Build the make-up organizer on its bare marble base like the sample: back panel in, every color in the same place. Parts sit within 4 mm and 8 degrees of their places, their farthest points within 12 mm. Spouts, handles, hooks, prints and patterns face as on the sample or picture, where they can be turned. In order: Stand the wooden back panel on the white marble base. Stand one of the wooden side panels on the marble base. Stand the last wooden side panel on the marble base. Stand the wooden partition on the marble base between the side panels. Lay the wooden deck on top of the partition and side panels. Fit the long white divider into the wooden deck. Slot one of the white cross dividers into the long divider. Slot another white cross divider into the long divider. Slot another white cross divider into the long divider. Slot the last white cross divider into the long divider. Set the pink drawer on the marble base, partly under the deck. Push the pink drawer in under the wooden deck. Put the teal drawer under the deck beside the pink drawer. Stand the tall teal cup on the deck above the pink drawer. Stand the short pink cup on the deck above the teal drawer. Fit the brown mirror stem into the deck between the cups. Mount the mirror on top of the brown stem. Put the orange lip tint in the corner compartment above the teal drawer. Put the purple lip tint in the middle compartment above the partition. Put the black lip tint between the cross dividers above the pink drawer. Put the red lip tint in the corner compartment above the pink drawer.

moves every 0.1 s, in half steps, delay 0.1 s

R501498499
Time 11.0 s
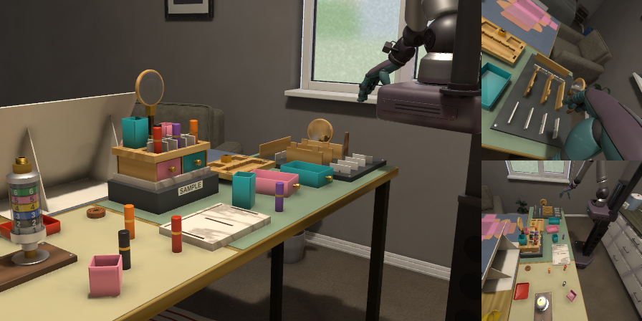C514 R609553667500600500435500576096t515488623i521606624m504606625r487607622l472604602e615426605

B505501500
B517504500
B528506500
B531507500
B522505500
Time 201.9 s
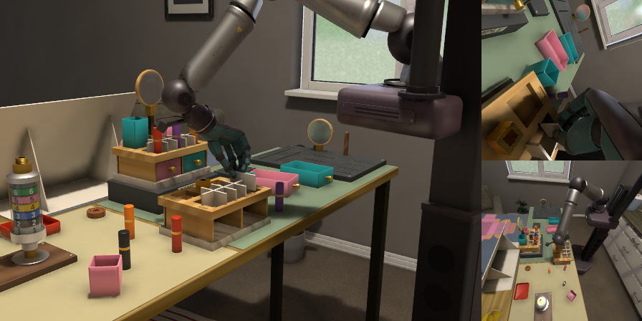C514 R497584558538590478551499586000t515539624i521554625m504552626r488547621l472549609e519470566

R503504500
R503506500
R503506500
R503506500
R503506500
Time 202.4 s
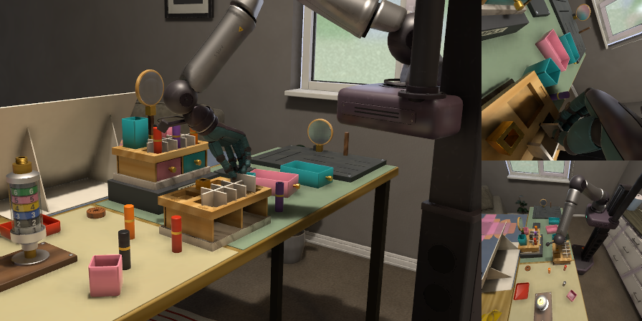C514 R497585558537591479551499586000t515539624i521554625m504552626r488547621l472549609e519470566

R503506500
hold
R503506500
R503508500
R503510500
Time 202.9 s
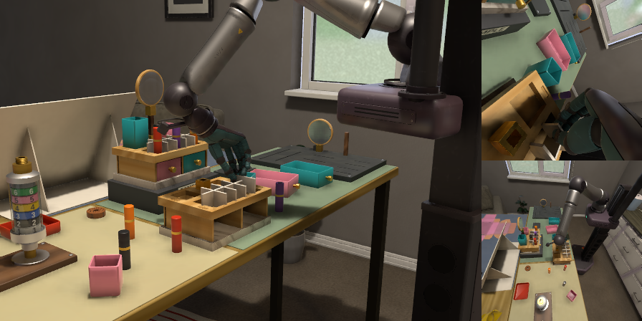C514 R497586558537591479551499586000t515539624i521554625m504552626r488547621l472549609e519471566

R503512500
R503512500
R503512500
R503510500
hold
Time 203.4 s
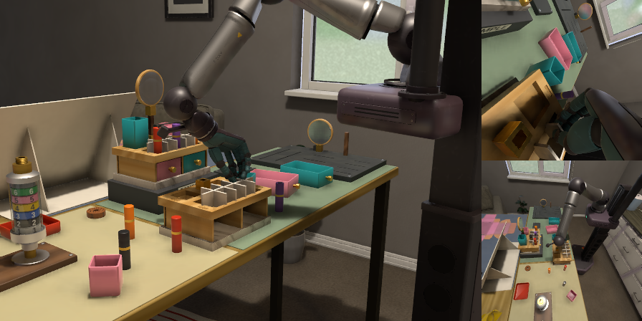C514 R497588558537591479551499586000t515539624i521554625m504552626r488547620l472549609e518472566

hold
R503498500
hold
hold
hold
hold
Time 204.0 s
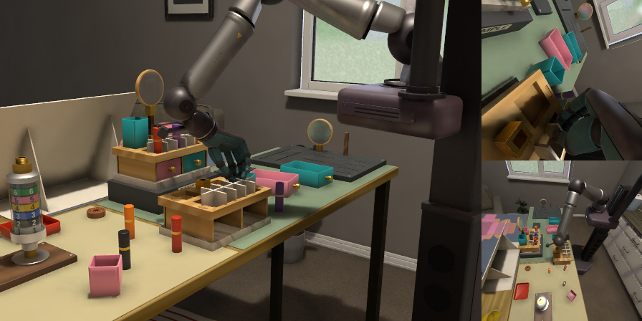C514 R497588558537590479551499586000t515539624i521554625m504552626r488547620l472549609e518473566

hold
R503500500500500497500t499510497i500493498m501495498
R503498500498502496500t500502499i500498499m500499499
R501500501495502490500t500498500i500501500m500501500r500502500l500502500
R502498504491500486500t500497500i500504500m500504500r500504500l500504500
R500498506489500485500t500495500i500506500m500509500r500509500l500507500
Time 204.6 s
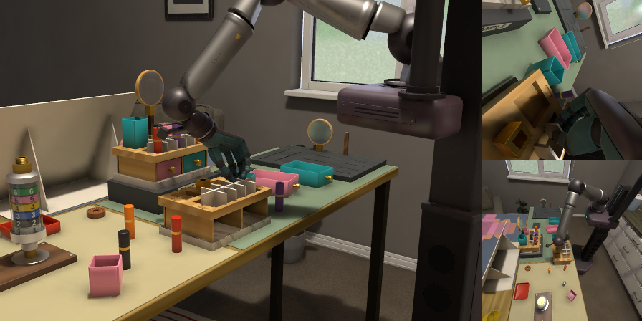C514 R497588558539589478552499586002t515537624i521554625m504553626r488547621l472550609e518474567

R499496504489500485500t500494500i500506500m500508499r500511501l500512500
R499492504t500498500i500503500m500505499r500509501l500509500
R497488503497500494500m500501499r500506501l500506500
hold
hold
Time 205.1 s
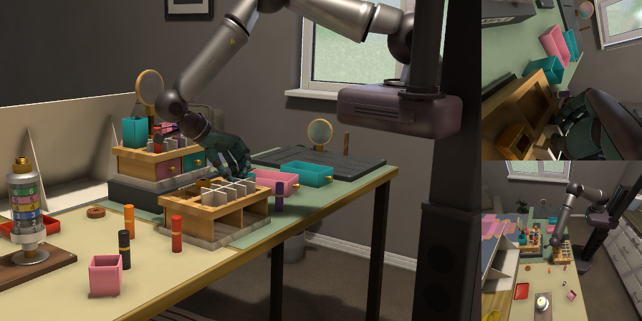C514 R497587559547584473552499586013t515533624i521561625m504561625r488560621l472562609e517477569

hold
hold
R503490500
R503480500
R503466500
R501458499
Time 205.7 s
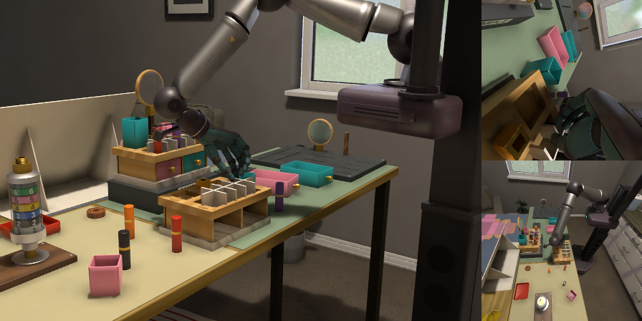C514 R497584559547584473552499586013t515533624i521560625m504561625r488561622l472563609e517475569

R501466499
R503480500
hold
hold
hold
R509484511t500494500i500506500m500506500r500506500l501506500
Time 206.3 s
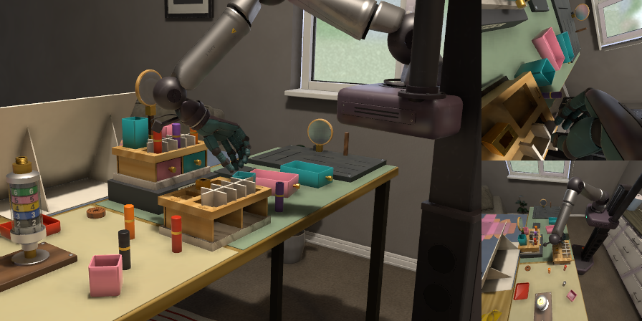C514 R496580559547584473552499586013t515533624i521560625m504561625r488561622l472563609e519473569

R518470525502500504500t500482500i500518500m500517500r500516500l500515500
R532466551505498510500t500471500i500524501m500524501r500522501l498526499
R547472573508496515500t500465500i500534500m500528502r500530501l497530495e541432527
R559486595512496519500t500472499i500529498m500529500r500525500l500522495e546428529
R567496608515494525500t500482498m500521499r500518499l502513495
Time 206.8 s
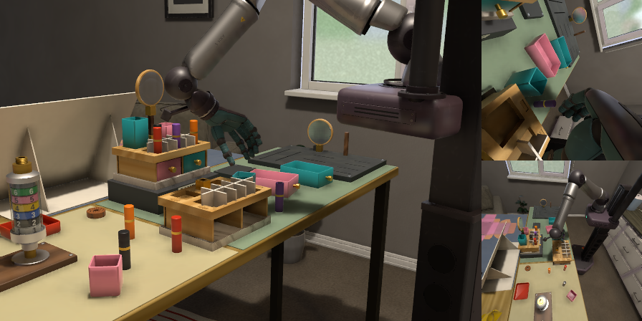C514 R501575567543587476551499586078t515499625i521594627m504590627r488590623l470593607e523465573

R570506613515494528500r500512499
R571514615515494528500l501504498
R572518616515494528500i500501500r500504499
R571522615517494529500
R572524613515494531500e535470518
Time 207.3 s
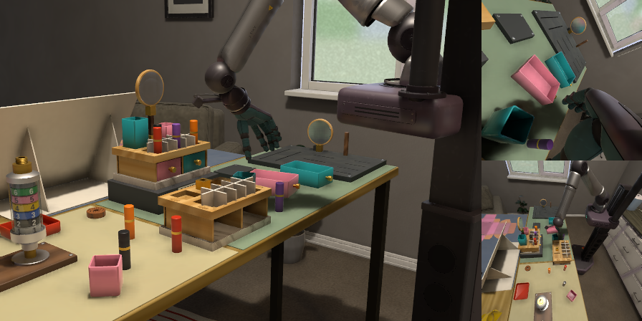C514 R515579594524596488547499588096t515488623i521606624m504606625r488606622l472603603e535451581

R571530612515494531500
R571536612514494529500
R568542606514496526500
R562552595511496524500
R553560579509498517500
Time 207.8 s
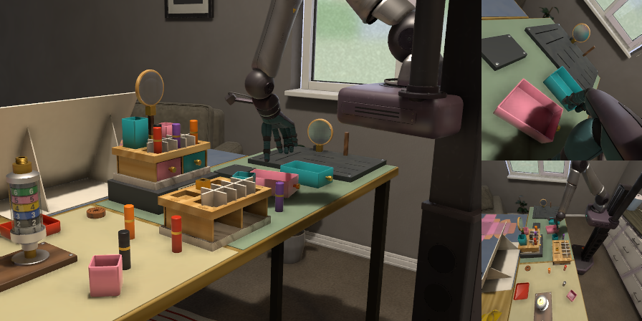C514 R527586615506600497544500590096t515488623i521606624m504606625r488607621l472603603e538449584

R537562554505498510500
R521558530
R510540512
R504522504501500501500
hold
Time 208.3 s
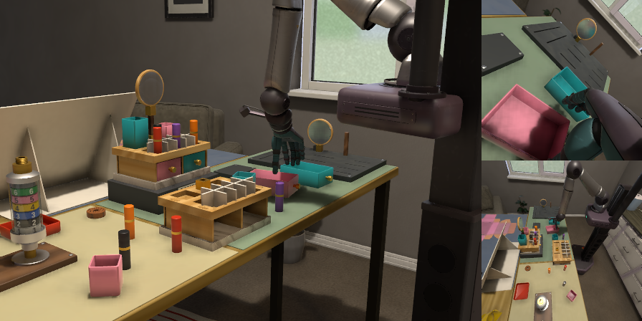C514 R532597624500600500543500590096t515488623i521606624m504606625r488607621l472603603e534458589

R503500500
hold
hold
R501518501
R501536501e479536502
R501546501e473546502
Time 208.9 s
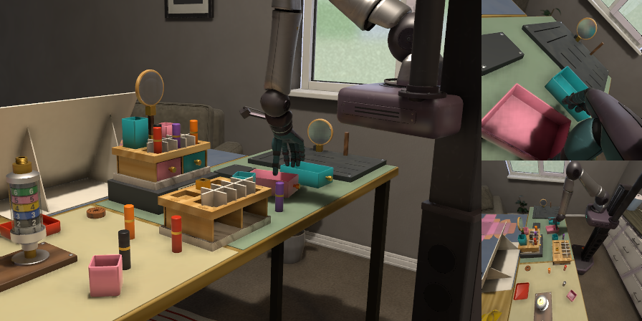C514 R532599624500600500543500590096t515488623i521606624m504606625r488607621l472603603e532461589

R503542500
R503528500
hold
hold
hold
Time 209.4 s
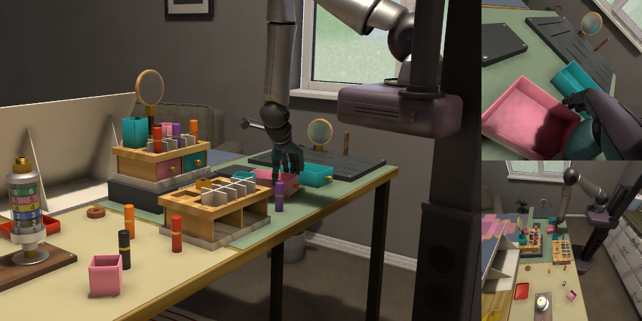C514 R532605624500600500543500590096t515488623i521606624m504606625r488607621l472603603e529467589

hold
Rt500510502i500495502m500495500r500494500l500496502
hold
Rm500495500r500494500l500496502
Rt500501500i500499500m500495500r500494500l500495502
Rm500495500r500499500l500495502
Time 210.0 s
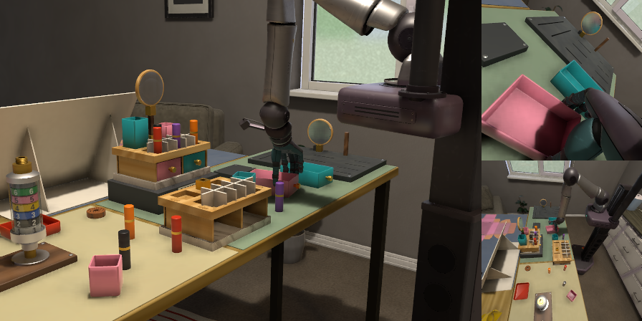C514 R532606624500600500543500590093t515494624i521603625m504601625r488601621l473596606e529467589

Rt500503501m501500500r500499500l500502499
Rt499515502i500494502m500499500r500498501
Rt500527502i500488503m500496500r500496501l499506498
Rt500533501i499483504m500492501r500495501
Rm500491501
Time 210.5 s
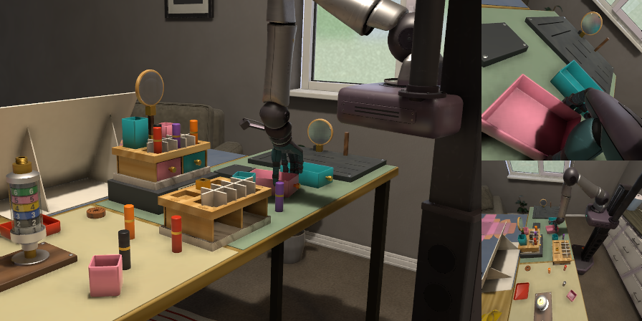C514 R532605624500600500543500590090t515497625i521602625m504601625r487600621l472596606e529467589

R503494500i499482503
R503486497i500482503
R503476497
R501468499
R503468500
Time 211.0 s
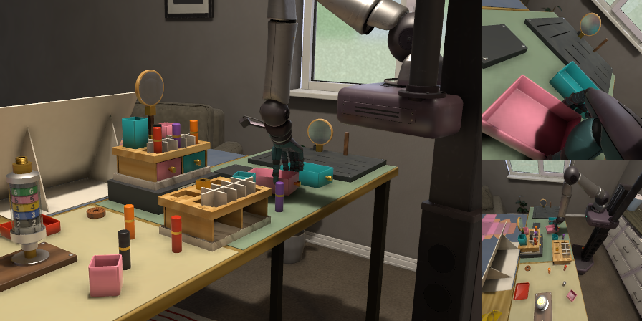C514 R532603624500600500543500590089t515496625i521601626m503600626r487600621l472597606e530464589

hold
hold
R503496500
hold
hold
R503472500
